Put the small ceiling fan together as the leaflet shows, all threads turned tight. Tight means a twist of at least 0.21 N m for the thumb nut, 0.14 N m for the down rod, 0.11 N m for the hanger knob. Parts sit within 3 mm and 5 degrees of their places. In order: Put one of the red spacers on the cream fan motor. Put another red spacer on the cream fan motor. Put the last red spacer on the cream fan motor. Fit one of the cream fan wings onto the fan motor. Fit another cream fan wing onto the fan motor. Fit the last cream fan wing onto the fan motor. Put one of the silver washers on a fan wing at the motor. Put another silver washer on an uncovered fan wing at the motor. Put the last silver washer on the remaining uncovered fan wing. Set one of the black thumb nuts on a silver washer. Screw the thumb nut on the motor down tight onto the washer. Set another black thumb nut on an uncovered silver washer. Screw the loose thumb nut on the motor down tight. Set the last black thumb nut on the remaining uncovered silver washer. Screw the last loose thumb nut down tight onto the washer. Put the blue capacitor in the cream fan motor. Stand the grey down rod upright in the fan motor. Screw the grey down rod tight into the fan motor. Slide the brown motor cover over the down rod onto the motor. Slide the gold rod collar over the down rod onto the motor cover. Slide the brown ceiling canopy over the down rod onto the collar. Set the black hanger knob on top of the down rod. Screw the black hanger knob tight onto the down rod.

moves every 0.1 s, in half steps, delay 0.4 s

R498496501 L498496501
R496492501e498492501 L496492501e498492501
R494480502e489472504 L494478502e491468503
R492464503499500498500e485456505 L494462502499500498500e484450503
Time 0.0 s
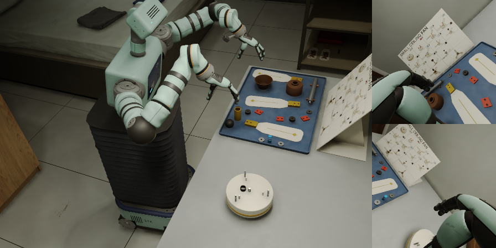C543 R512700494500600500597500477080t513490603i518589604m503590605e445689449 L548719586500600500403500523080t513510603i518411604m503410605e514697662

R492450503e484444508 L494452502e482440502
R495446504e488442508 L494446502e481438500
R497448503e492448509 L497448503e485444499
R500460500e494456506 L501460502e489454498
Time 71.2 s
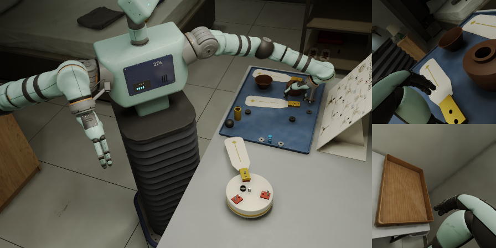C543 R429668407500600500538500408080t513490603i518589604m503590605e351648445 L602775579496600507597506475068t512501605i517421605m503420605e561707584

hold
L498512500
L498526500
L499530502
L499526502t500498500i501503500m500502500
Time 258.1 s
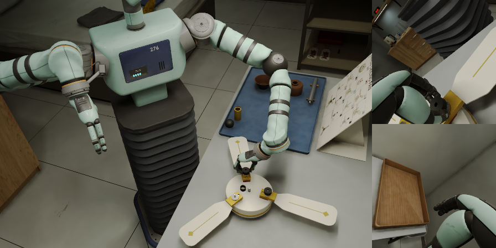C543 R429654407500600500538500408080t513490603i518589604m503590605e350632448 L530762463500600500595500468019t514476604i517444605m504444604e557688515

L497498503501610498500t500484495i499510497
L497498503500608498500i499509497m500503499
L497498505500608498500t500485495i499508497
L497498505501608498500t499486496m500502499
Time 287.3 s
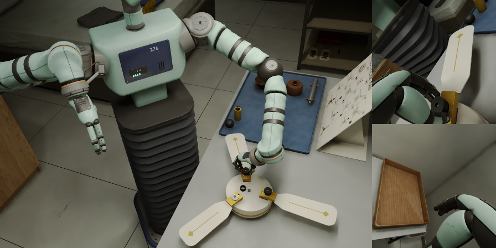C543 R428654407500600500538500408080t513490603i518589604m503590605e350632448 L530763463499600499569500427025t513479605i518442605m504441605e551685506

L499498504500574498500t501482494i499511497m500504499
L499498504500588498500t500482494i500512497
L499498504500590498500t500480494i500513497m500504499
L499498504500590498500
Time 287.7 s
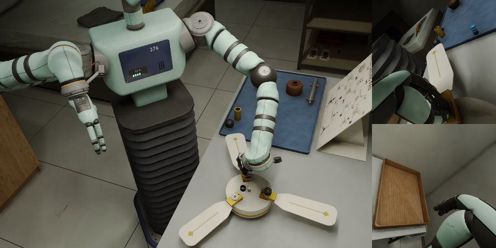C543 R428654406500600500538500408080t513490603i518589604m503590605e350632448 L530763462499600500533500406021t514477604i518443605m504444604e547685501

L499500504500592498500
L501500504498592499500t499483494i500511497m500503499
L501500504498590500500t499488497i500508498m500502500
L501502504500590500500t500496499i500503499m500501500
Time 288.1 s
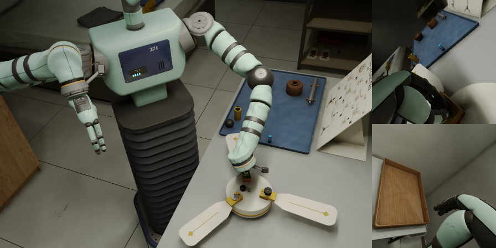C543 R428654407500600500538500408080t513490603i518589604m503590605e350632448 L530763462500600500469500405019t515476604i518444605m504445604e545685500

L501502504500584500500t500501500i499500500m500499500e523512529
L500500502498554499500t498501500i500499500m500498500
Lt497502500i500499500m500497500
Lt498502500i500498500m500497500
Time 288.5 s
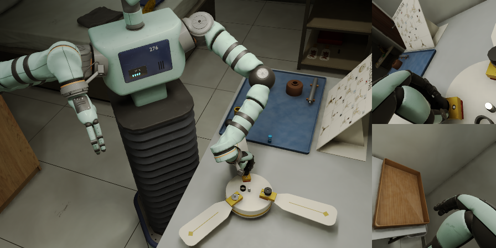C543 R428654407500600500538500408080t513490603i518589604m503590605e350632448 L530763463500600500415500447020t515476605i518443605m503445605e549688504

L499498502500500500500t498506500i500495500m500494500
Lt498507500
Lt498505500
Lt499502500
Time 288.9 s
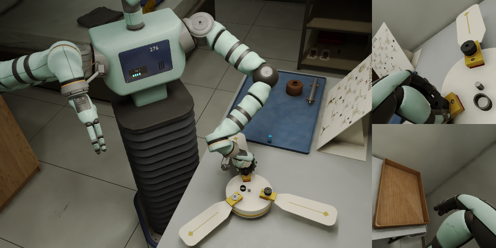C543 R428654407500600500538500408080t513490603i518589604m503590605e350632448 L530763462501600500403501477024t516479605i518441606m503443605e551688507

L502496501500484500500t499500500m500499501
L502494501500444500500
L500492502498410500500
L499494502498398500500
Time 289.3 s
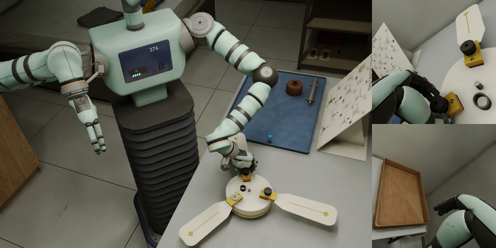C543 R428654407500600500538500408080t513490603i518589604m503590605e350632448 L530763463501600500403501477035t514485605i518437606m503438605e551688507

L499496502500398502500
L499496502500398502500
L499496502500398500500
L501496504500398500500
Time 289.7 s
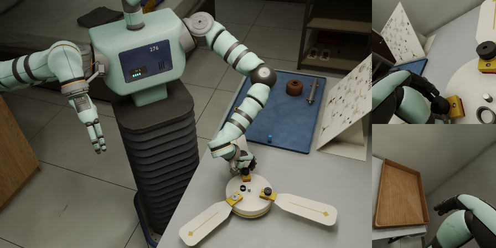C543 R428654407500600500538500408080t513490603i518589604m503590605e350632448 L530763463501600499425500434035t513485605i518437606m503437606e546685501

L501496504498398500500
L500498502498398500500
L501498504500398502500
L501498504499398502500
